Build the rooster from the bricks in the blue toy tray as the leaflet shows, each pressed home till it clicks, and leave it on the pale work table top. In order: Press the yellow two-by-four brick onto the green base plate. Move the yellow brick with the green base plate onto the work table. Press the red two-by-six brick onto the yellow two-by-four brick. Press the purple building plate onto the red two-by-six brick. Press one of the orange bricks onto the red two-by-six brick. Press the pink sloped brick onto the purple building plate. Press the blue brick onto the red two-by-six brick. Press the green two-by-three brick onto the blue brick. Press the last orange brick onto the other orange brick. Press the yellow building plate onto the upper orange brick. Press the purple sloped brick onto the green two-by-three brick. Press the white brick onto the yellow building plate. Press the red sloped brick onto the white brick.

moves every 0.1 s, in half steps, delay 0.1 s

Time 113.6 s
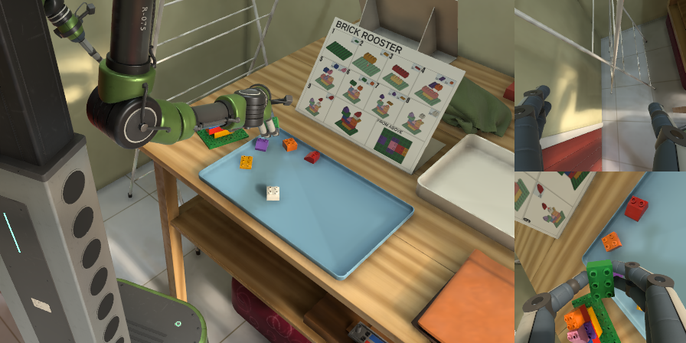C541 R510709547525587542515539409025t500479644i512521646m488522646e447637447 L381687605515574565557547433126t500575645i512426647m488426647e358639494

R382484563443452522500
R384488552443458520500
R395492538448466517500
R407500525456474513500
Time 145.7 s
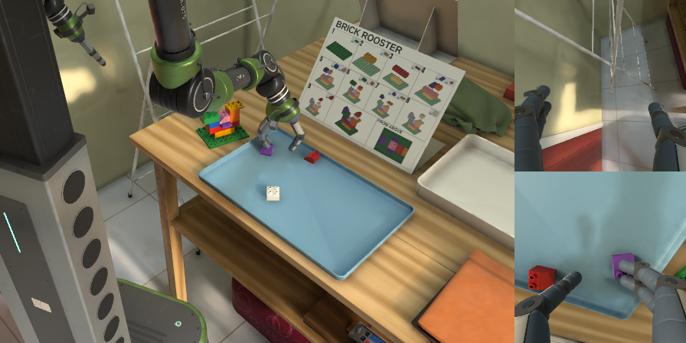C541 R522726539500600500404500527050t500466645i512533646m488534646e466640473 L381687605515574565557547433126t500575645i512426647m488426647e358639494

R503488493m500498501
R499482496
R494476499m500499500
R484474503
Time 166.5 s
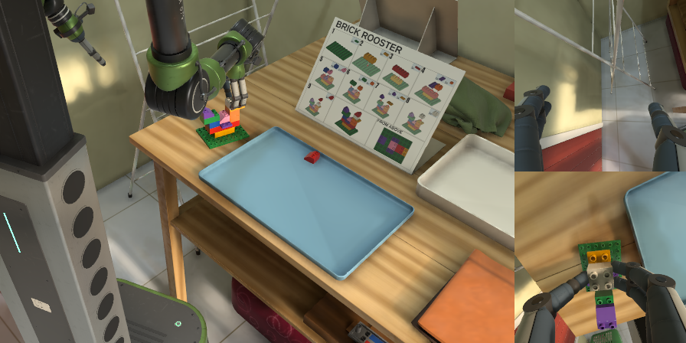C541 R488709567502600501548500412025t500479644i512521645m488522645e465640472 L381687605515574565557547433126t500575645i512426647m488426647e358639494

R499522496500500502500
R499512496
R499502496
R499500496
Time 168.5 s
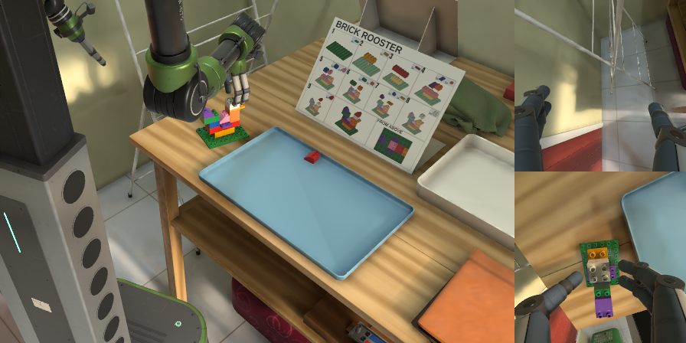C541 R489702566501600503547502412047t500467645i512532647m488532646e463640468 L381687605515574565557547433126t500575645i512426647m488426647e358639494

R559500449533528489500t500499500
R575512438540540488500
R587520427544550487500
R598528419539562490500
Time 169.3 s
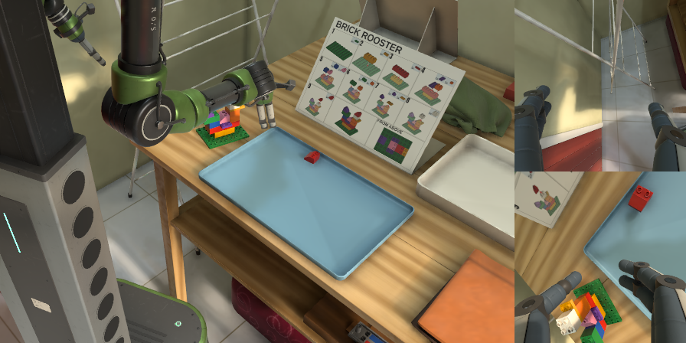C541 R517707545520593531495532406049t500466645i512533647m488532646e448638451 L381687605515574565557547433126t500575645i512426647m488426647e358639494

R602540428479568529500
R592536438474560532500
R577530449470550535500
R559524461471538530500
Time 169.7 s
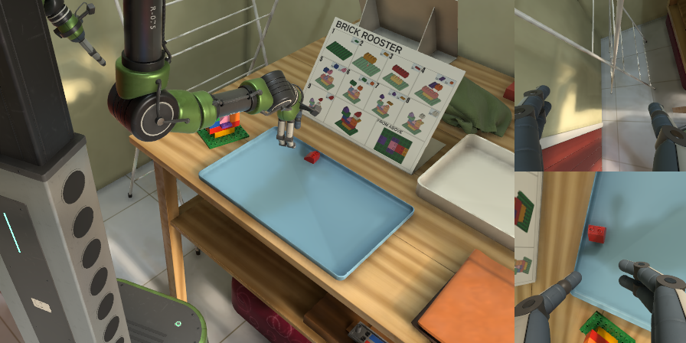C541 R533714533513598514457519412049t500466645i512533647m488532647e454640459 L381687605515574565557547433126t500575645i512426647m488426647e358639494

R545518470477528525500
R530518478485518515500
R519520484491510508500
R510516490
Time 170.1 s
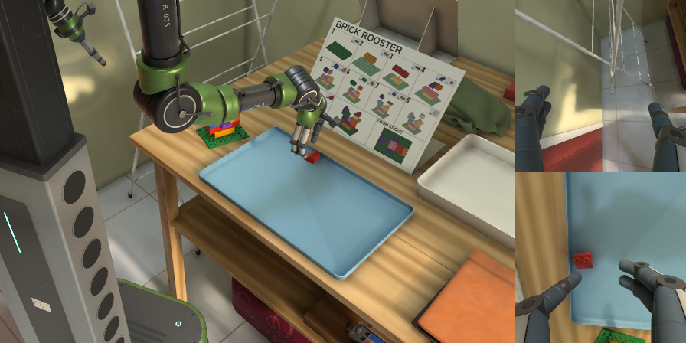C541 R540718528501600501442501419049t500466645i512533647m488532646e462640465 L381687605515574565557547433126t500575645i512426647m488426647e358639494

hold
hold
hold
hold
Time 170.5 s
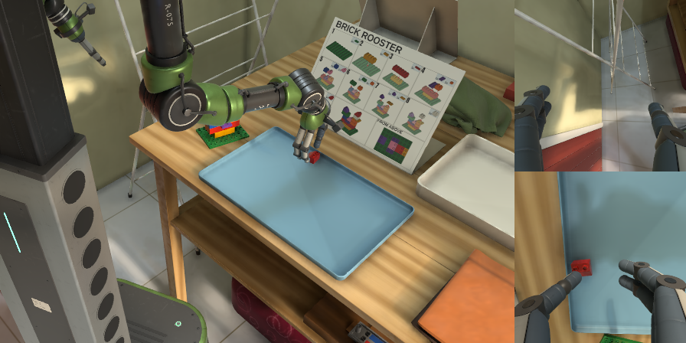C541 R541719528500600500441500419049t500466645i512533647m488532647e463640465 L381687605515574565557547433126t500575645i512426647m488426647e358639494

R498514498
R498530498
R498536498
R500530500
R500518500
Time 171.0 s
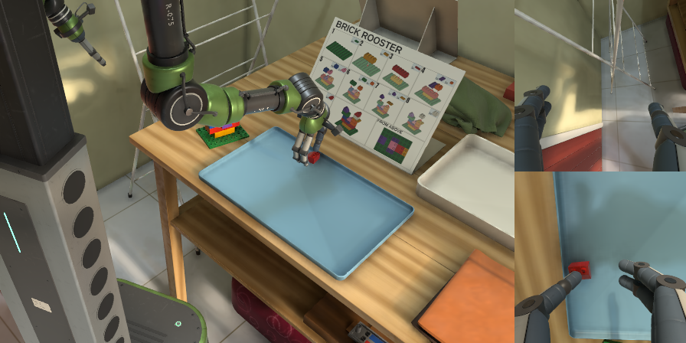C541 R541724528500600500441500419049t500466645i512533647m488532647e464640466 L381687605515574565557547433126t500575645i512426647m488426647e358639494

R498510498
R490504492
R480504484
R475502477t500499500
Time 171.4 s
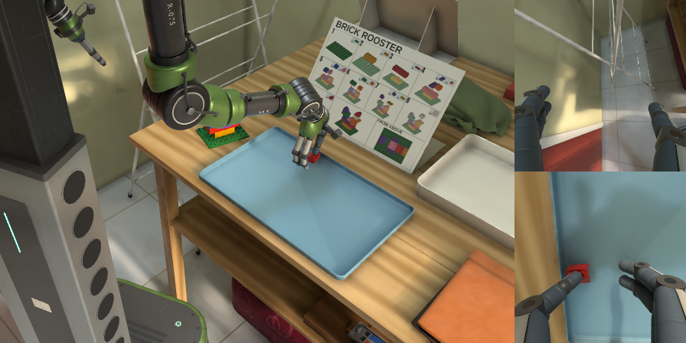C541 R540725528501600500441501419049t500466645i512533647m488532646e463640466 L381687605515574565557547433126t500575645i512426647m488426647e358639494

R470502475
R470502473
R470502475t500501501
R478500482
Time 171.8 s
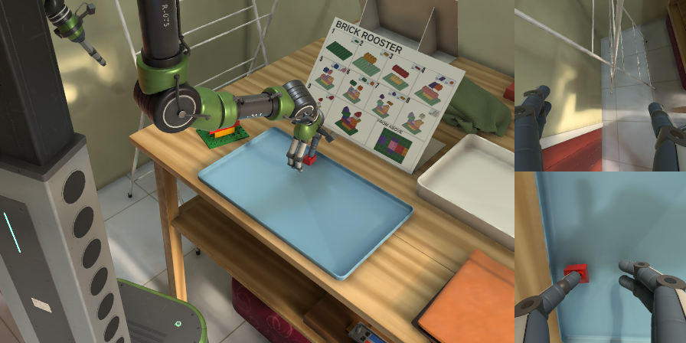C541 R536725524501600500441501419051t500465645i512533647m488532646e459640463 L381687605515574565557547433126t500575645i512426647m488426647e358639494

R487496488
R494490493t500502500
R497484496
R501476504
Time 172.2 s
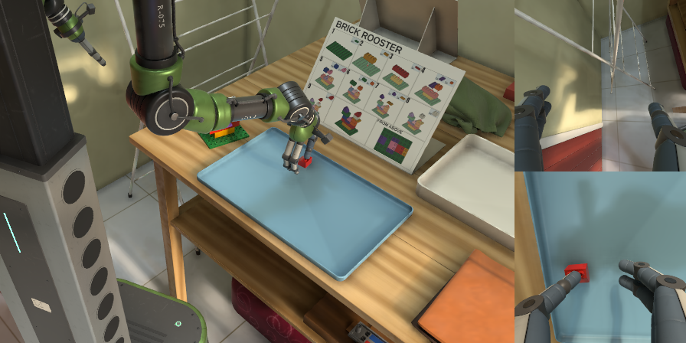C541 R534725522500600500441500419050t500466646i512533647m488532647e457640461 L381687605515574565557547433126t500575645i512426647m488426647e358640494

R507474513
R514486528
R520500537
R520508537
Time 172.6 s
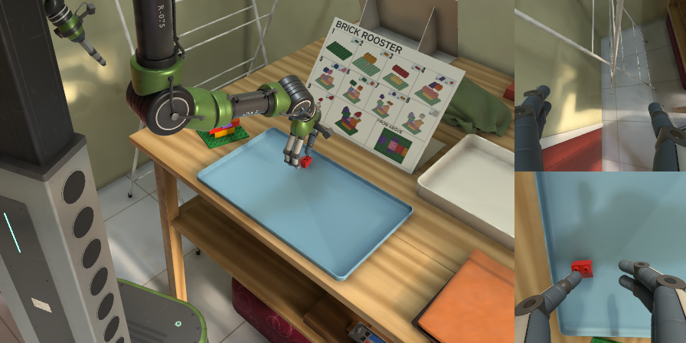C541 R536722525500600500441500419049t500466646i512533647m488532647e459640463 L381687605515574565557547433126t500575645i512426647m488426647e358639494

R516508529
R509506516
R504502507
hold
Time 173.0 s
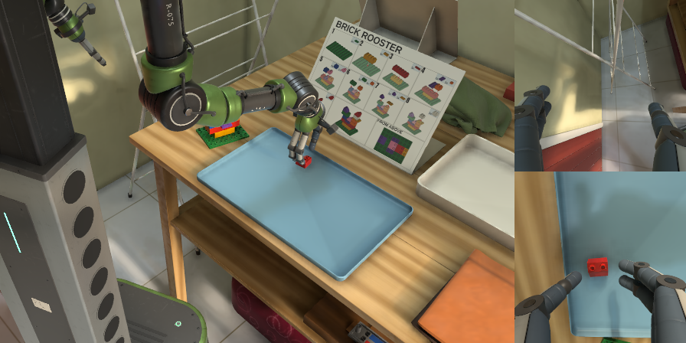C541 R538723530500600500441500419049t500466646i512533647m488532647e463640466 L381687605515574565557547433126t500575645i512426647m488426647e358639494

hold
hold
hold
R500516500500502500500
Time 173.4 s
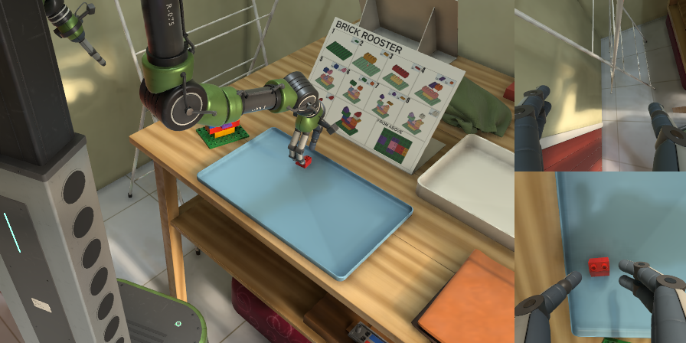C541 R538723530500600500441500419049t500466646i512533647m488532647e463640466 L381687605515574565557547433126t500575645i512426647m488426647e358639494

R500532502500504500500
R500540500
R500534500
hold
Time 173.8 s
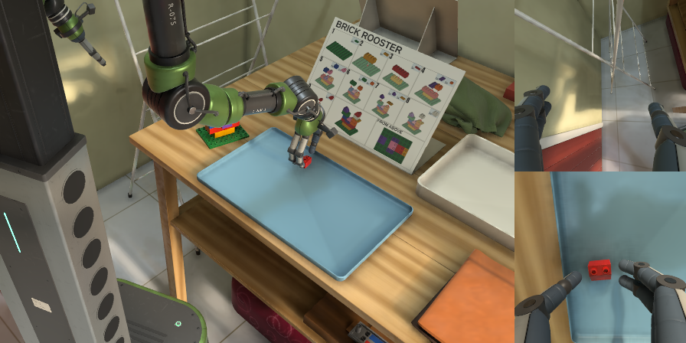C541 R539728531500600500440500420049t500466646i512533647m488532647e465640467 L381687605515574565557547433126t500575645i512426647m488426647e358639494

hold
R498502498
hold
hold
hold
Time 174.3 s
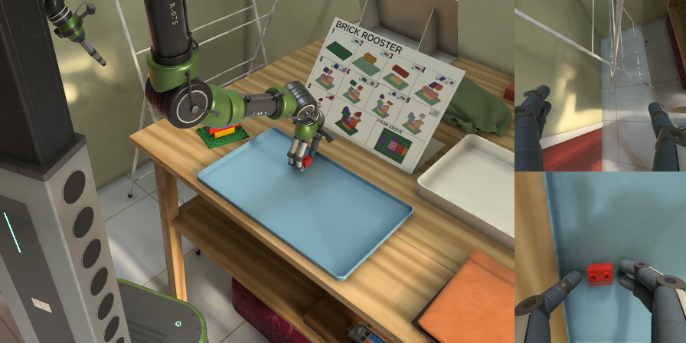C541 R538730531500600500440500420049t500466646i512533647m488532647e465640468 L381687605515574565557547433126t500575645i512426647m488426647e358639494

Rt500509500i500491500m500492500
Rt500512500i500488500m500488500
Rt500513500i500488500m500488500
Rt500504499i500497499m500498500
Rt500512495i500491497m500491497
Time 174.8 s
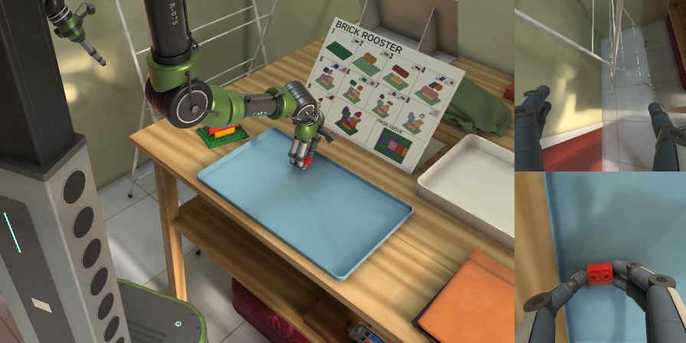C541 R538730531500600500440500420029t500477646i512523647m488523647e465640468 L381687605515574565557547433126t500575645i512426647m488426647e358639494

Rt500522490i500483494m500483494
Rt500527487i500478492m500478492
Ri500478492m500478492
Rt500524489
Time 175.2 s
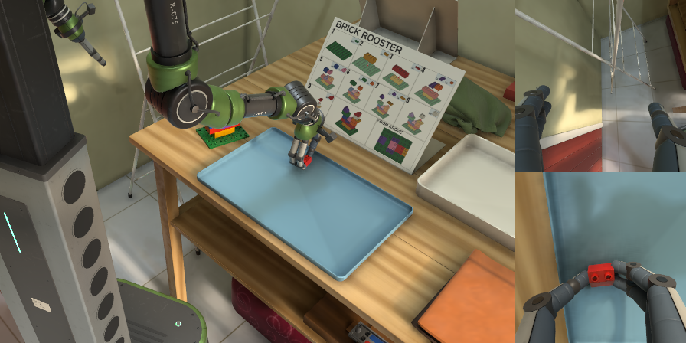C541 R538730531500600500440500420025t500480644i512522646m488523646e465640468 L381687605515574565557547433126t500575645i512426647m488426647e358639494

Ri500477492
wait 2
R500496498
R500492498
R500486498
R498480498
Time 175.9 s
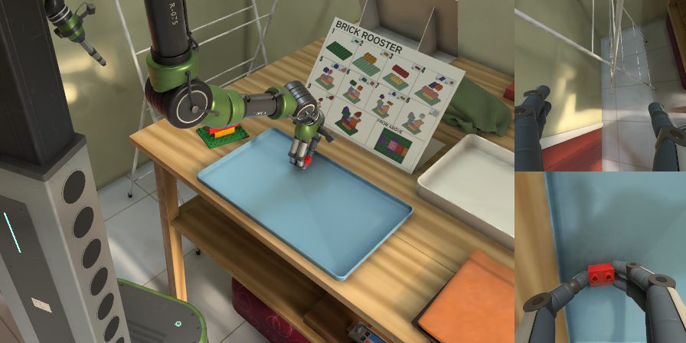C541 R538729531500600500440500420025t500480644i512522646m488522646e465640467 L381687605515574565557547433126t500575645i512426647m488426647e358639494

R491470504
R482464512
R469462519505494495500
R462462524510488490500
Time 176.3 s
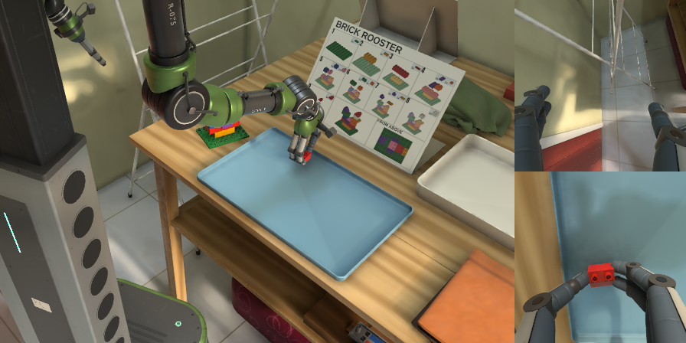C541 R537725532500600500440500420025t500480644i512522646m488522646e462640465 L381687605515574565557547433126t500575645i512426647m488426647e358639494

R449460531517478482500
R439456539521470475500
R422450549525456472500
R412444557525444470500t500523490i500477491m500477491
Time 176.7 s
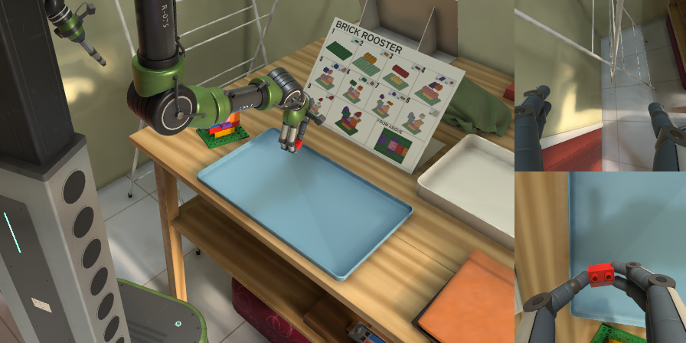C541 R529718538510599510451513414025t500480644i512522646m488522646e455639458 L381687605515574565557547433126t500575645i512426647m488426647e358639494

R405440562519434474500
R401438567512428477500
R400440571499424486500
R401442573487424495500
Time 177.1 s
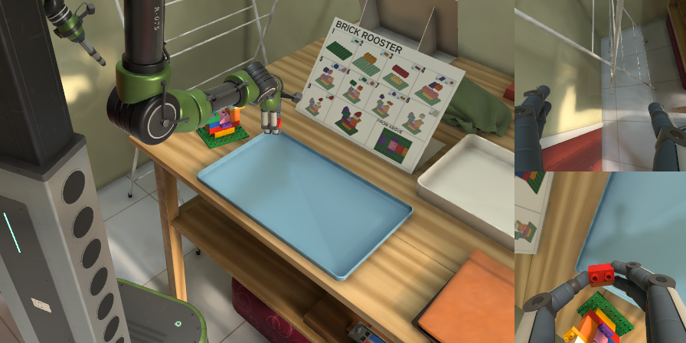C541 R514708548519595524488527404025t500480644i512522646m488522646e452638451 L381687605515574565557547433126t500575645i512426647m488426647e358639494

R403446575472426504500
R407452572463430508500
R417462564458440513500
R429474553456450513500
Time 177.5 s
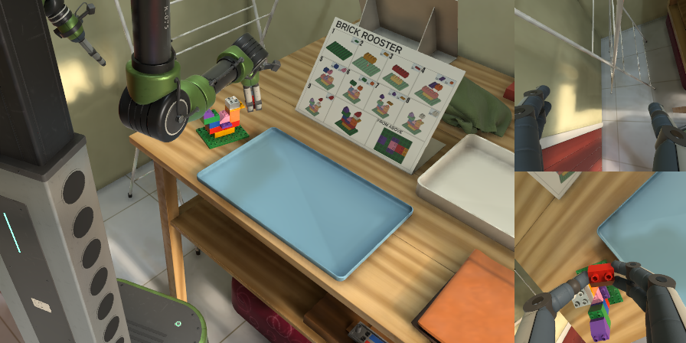C541 R497700560510598516528512405025t500480644i512522646m488522646e460640460 L381687605515574565557547433126t500575645i512426647m488426647e358639494

R449488539460464512500
R465502528467474511500
R478518515479484506500
R489526506
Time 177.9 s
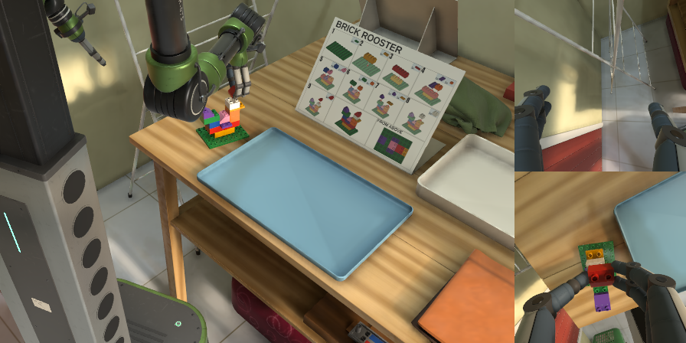C541 R489699567502600495547495412025t500480644i512522646m488522646e465640474 L381687605515574565557547433126t500575645i512426647m488426647e358639494

R494522501
hold
hold
hold
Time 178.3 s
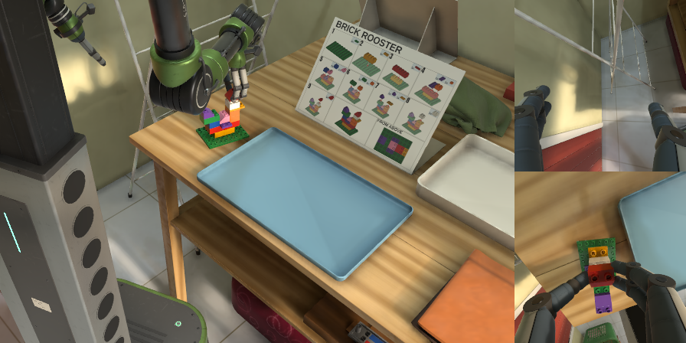C541 R488702567501600492549493413025t500480644i512522646m488522646e466639475 L381687605515574565557547433126t500575645i512426647m488426647e358639494

R502500498504502499500
R502502498506502499500
R502504498
Rt500523491
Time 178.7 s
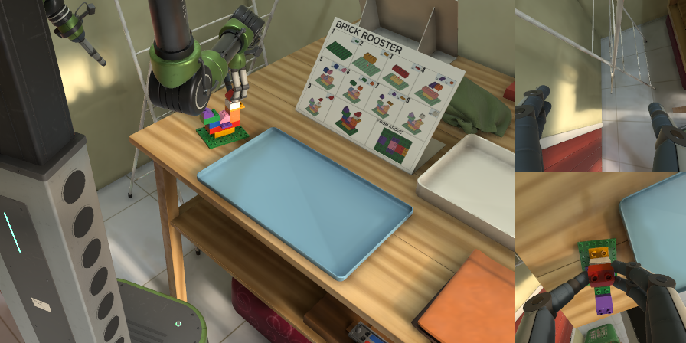C541 R488703567502600495549494413025t500480644i512522646m488522646e465640474 L381687605515574565557547433126t500575645i512426647m488426647e358639494

R500506498
R500506498
R500506498
hold
